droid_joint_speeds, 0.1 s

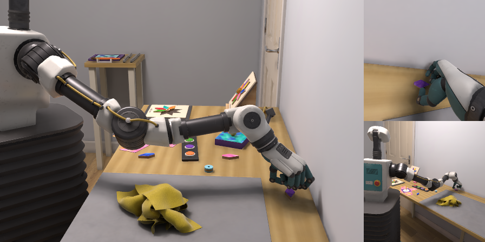R joints 40 54 54 27 -63 44, 486 -746 19, 16 7 -98, 39 -92 0, 22, tips 17 21 107, 17 73 108, 7 43 74, -10 40 66, -21 39 59. Torso joints 239. Base. Camera -326 -1405 568, 54 77 -33, 82 -58 -1

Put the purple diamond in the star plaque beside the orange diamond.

[-0.02, -0.07, -0.11, -0.04, 0.14, -0.01, 0.77, 0.000, 0.000, 0.000, 0.000, 0.000, 0.000, 0.000, 0.000, 0.000, 0.000, 0.000, 0.000, 0.000, 0.000, 0.000, 0.000, 0.000, 0.000, 0.00]
